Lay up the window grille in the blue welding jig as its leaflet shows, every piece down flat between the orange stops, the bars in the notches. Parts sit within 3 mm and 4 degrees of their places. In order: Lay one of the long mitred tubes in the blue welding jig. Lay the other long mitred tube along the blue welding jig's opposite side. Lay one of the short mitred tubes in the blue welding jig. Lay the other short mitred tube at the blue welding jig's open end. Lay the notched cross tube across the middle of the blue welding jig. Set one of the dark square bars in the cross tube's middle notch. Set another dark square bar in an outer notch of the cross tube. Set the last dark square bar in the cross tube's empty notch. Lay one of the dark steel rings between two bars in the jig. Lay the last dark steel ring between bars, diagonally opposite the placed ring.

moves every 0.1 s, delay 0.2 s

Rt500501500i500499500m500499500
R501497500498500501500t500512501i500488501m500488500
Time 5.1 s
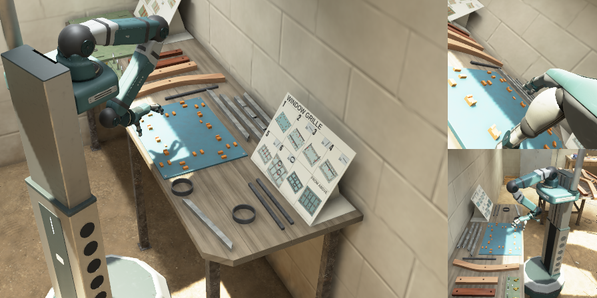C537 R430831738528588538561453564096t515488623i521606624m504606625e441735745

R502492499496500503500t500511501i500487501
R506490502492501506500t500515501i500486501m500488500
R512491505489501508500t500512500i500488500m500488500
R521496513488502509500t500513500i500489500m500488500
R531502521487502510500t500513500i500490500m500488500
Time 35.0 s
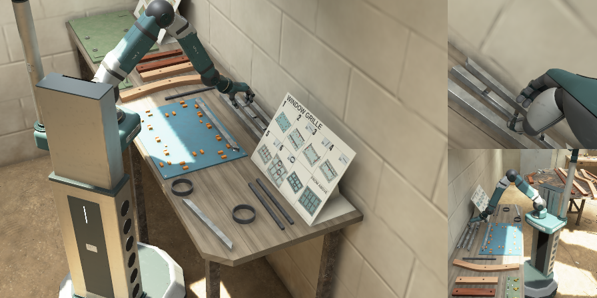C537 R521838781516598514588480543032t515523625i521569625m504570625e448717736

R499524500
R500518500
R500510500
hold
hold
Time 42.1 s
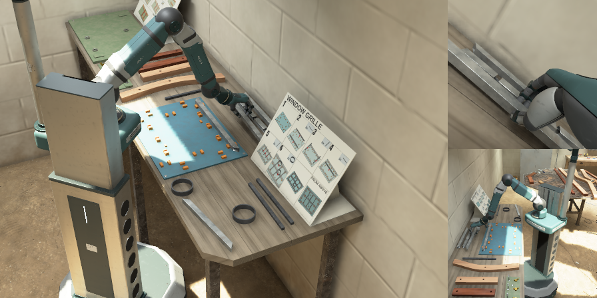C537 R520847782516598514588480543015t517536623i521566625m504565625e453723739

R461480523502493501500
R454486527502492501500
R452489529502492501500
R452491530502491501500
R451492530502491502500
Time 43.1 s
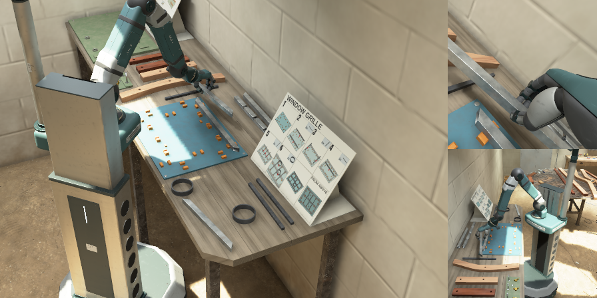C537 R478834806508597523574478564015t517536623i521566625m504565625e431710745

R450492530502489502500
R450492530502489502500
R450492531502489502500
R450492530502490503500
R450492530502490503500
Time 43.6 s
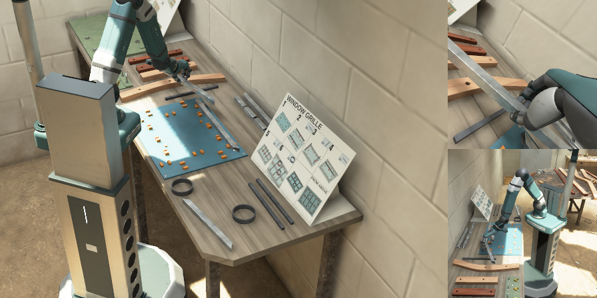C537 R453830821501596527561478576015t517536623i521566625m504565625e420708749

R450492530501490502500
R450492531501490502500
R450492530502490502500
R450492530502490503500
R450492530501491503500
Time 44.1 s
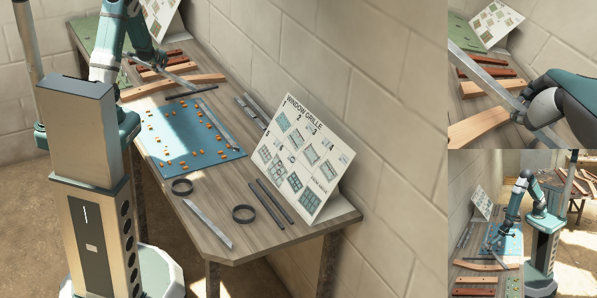C537 R428827837492595529547478586015t517536623i521566625m504565625e410707752

R450492530501491503500
R453492528502492503500
R456492526502493502500
R465493520501494502500
R475495515501496502500
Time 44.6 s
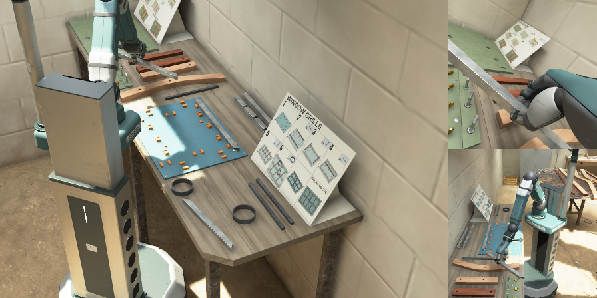C537 R403823851483594529534478591015t517536623i521566625m504565625e401709757

R486497508
hold
R499498500500500500500
hold
hold
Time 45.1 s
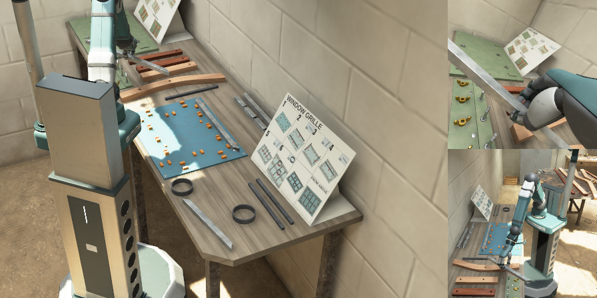C537 R394822857480594528530478593015t517536623i521566625m504565625e398711759

B500500499
B496500495
B487500486
B477500479
B468500475
R500498498 B460500469
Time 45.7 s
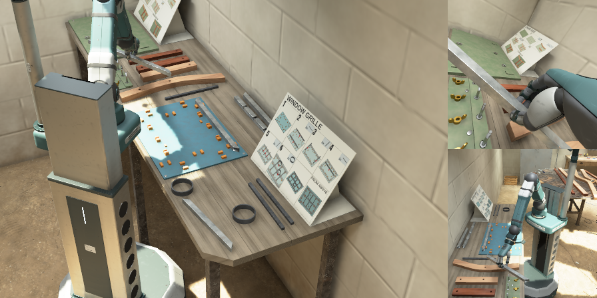C537 R399822855481594529533479592015t517536623i521566625m504565625e399711757

B452501459
B445501450
B440502443
R500498499 B435502437
B433502432
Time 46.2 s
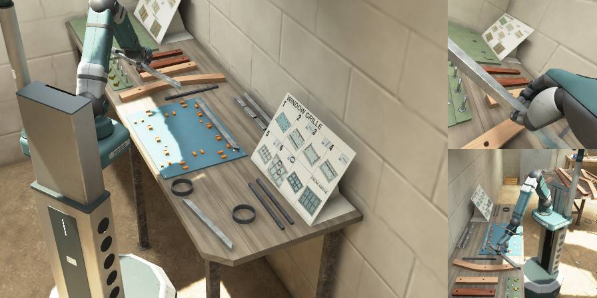C537 R417822827487594532549479584015t517536623i521566625m504565625e399711728

B430503428
B430503425
B430503426
B432503426
B435503428
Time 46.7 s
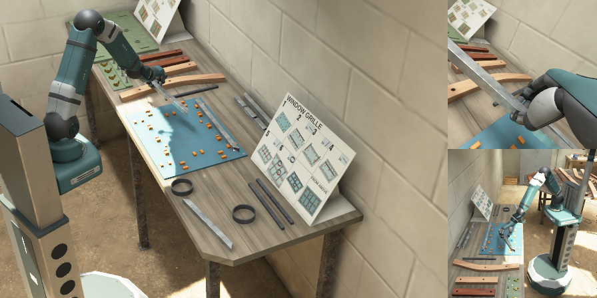C537 R432822788495594534568478570015t517536623i521566625m504565625e392711699

B440503433
B446503440
B453502447
R500499500 B460501457
B468501466
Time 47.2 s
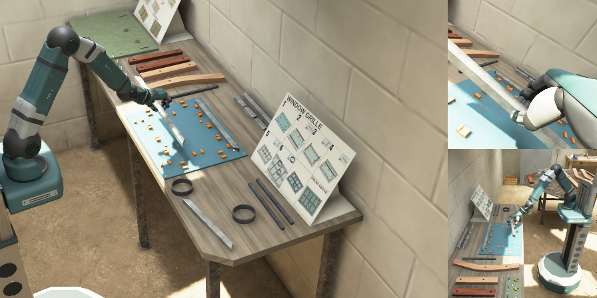C537 R439822742504594534584478549015t517536623i521566625m504565625e376711665

B478501475
B487500485
R500500502
hold
hold
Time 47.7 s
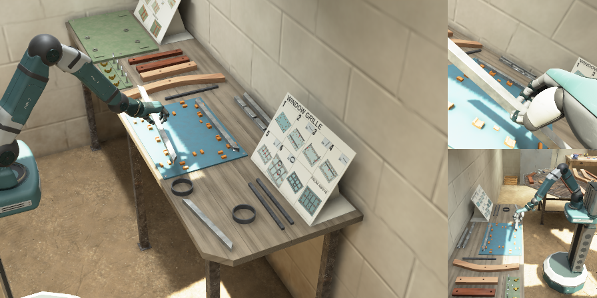C537 R438822726507594534588478542015t517536623i521566625m504565625e369711657

hold
hold
hold
R497504503500500501500
R493510507501499501500
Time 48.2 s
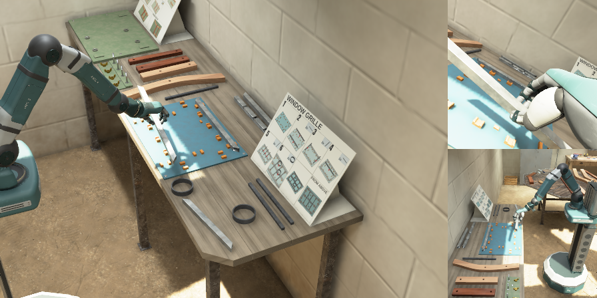C537 R438822726507594534588478542015t517536623i521566625m504565625e369711657

R489515510501498501500
R488517511501498502500
R490515509
R492510507501499501500
R495505504
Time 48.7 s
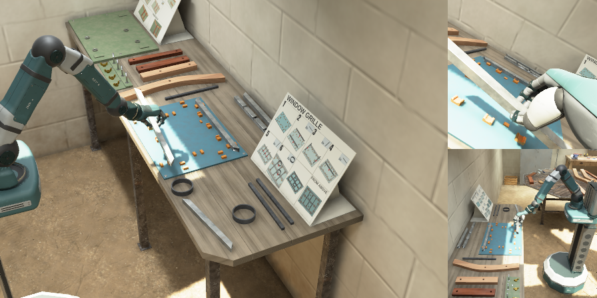C537 R434828729504594535588480543015t517536623i521566625m504565625e371714660

hold
R499499500
hold
hold
hold
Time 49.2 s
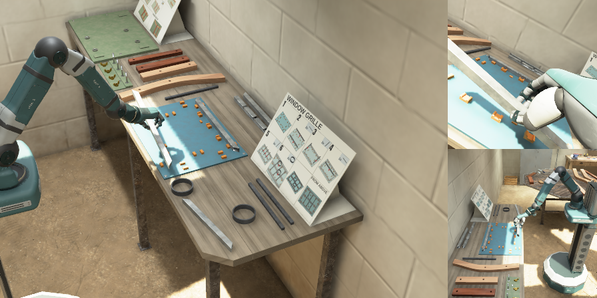C537 R432831732503593535588480544015t517536623i521566625m504565625e371715663

R500504500499500501500
R500508501498500502500
R500510501
R500509500
R500509499
R500509499
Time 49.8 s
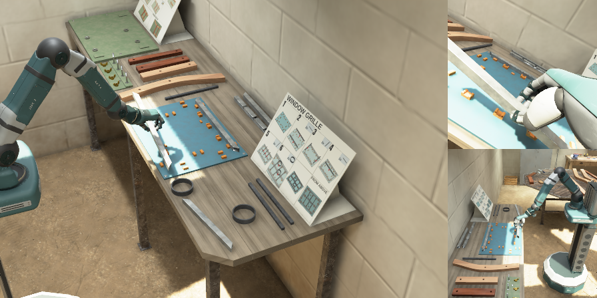C537 R432834732501594534588483544015t517536623i521566625m504565625e373717664

R500509500
R500509500
R500510499
R500510499
R500511499
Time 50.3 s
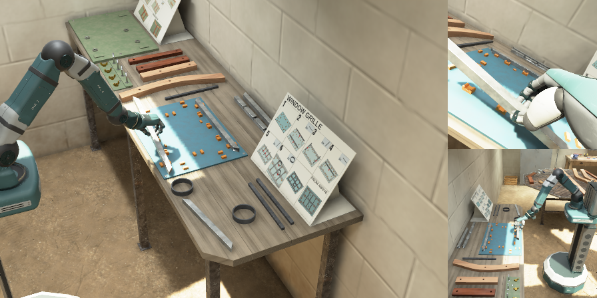C537 R432840732501594534588483544015t517536623i521566625m504565625e375721666

R499511500
R500510500
R500509500
R500509500
R499509500
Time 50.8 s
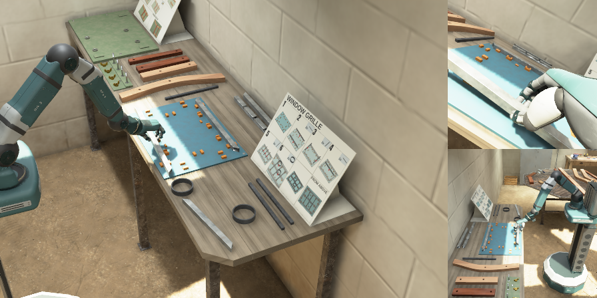C537 R432846732501594534588483544015t517536623i521566625m504565624e378725669

R499509500
R499508500
hold
hold
hold
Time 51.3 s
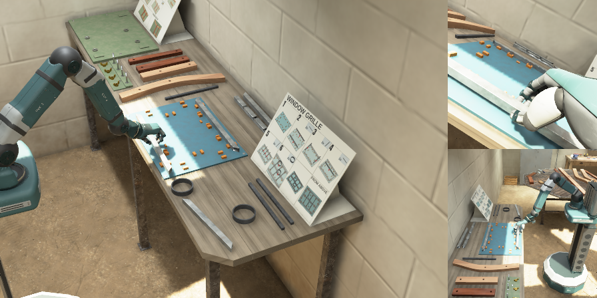C537 R432850732502594534588482544014t517537623i521566625m504565625e379728670

R500500500
R500494500
R500484500
R499474500
R499467500
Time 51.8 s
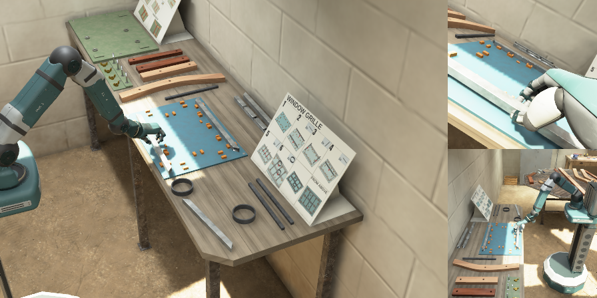C537 R432849732501594533588483544014t517537623i521566625m504565625e379727670

R500466500
R500471500
R500478500
R500487500
hold
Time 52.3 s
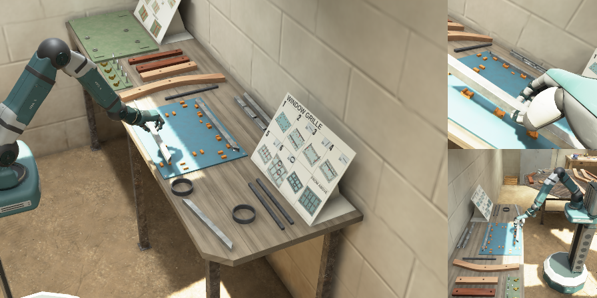C537 R432833732502594534588483544014t517537623i521566625m504566625e373717664

hold
hold
hold
hold
R499500500
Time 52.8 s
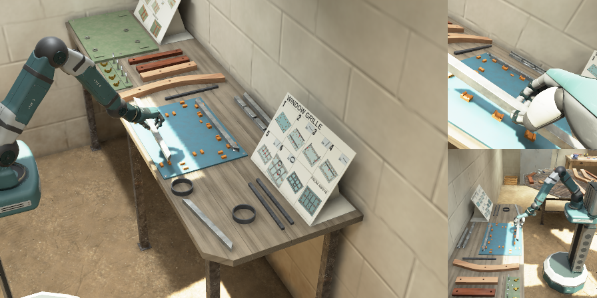C537 R432831732501594534588483544014t517537623i521566625m504566625e372716663

hold
hold
hold
R500504500
R500509500499499500500
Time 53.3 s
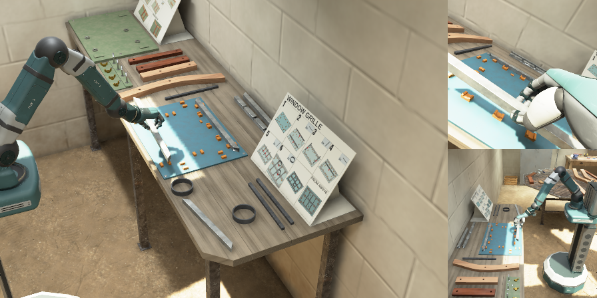C537 R432832732501594534588483544014t517537623i521566625m504566625e372716663

R500512500
R500512499499499500500
R499512499
R500512499499500501500
R500512500499500501500
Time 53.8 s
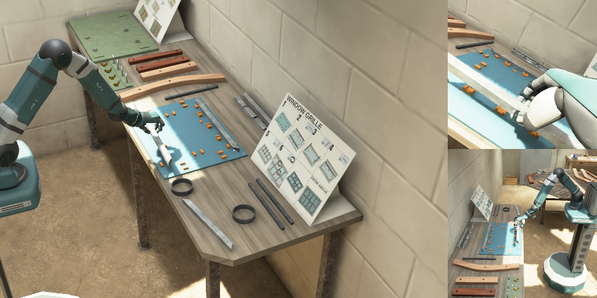C537 R432837732501595532588484545014t517537623i521566625m504566625e374719665

R500512499499499500500
R500511500
R500511499
R500509499
R500509499
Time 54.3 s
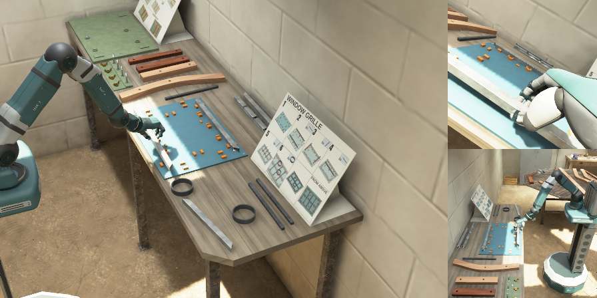C537 R432844732500595531587485546014t517537623i521566625m504566625e376723668

R500508500500500500500
R500508500
R500506500
R501504500
hold
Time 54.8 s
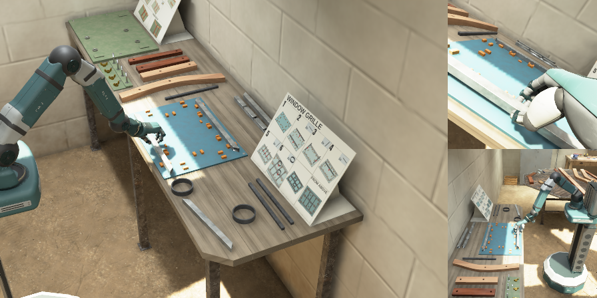C537 R432850732500595530587485546014t517537623i521566625m504566625e379727670

R499499499
hold
R499499499
R500501500
R500503500
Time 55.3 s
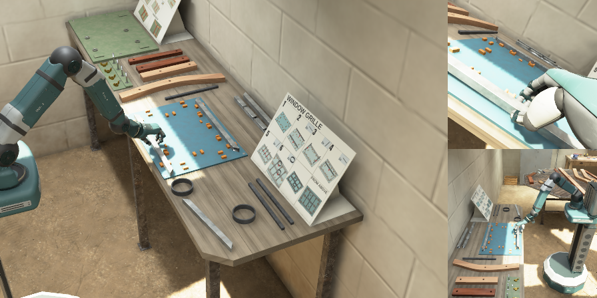C537 R432850732500595530587485546014t517537623i521566625m504566625e379727670

R500503500
hold
hold
R500498499
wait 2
R499500500t501511496i500492498m500497499
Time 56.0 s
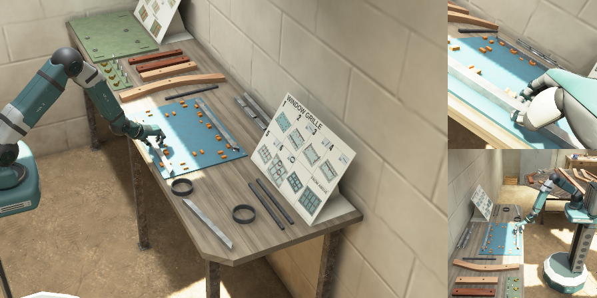C537 R432852732500595530587485546014t517537623i521566625m504566625e380729671

Rt500499500i500499500m500499500
R500500500t500498500i500502500m500502500
Rt500497500i500504500m500504500
hold
R500499499m500502500
R502499494498500500500t500496500i500498500m500499500
